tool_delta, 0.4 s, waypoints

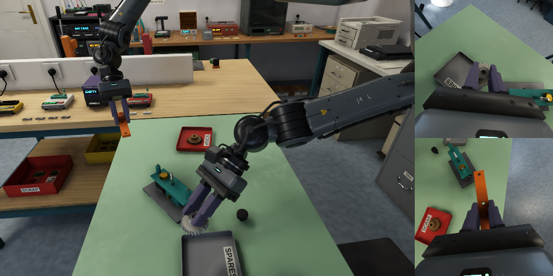R -271 384 701, 25 76 -60, -92 0 -39, 23. L -32 425 359, -59 68 -43, -59 0 81, 24. Base. Camera 1401, -1 54 84, 100 1 0

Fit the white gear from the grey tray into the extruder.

R500500500500500500477 L510606458480500519476 B500500500
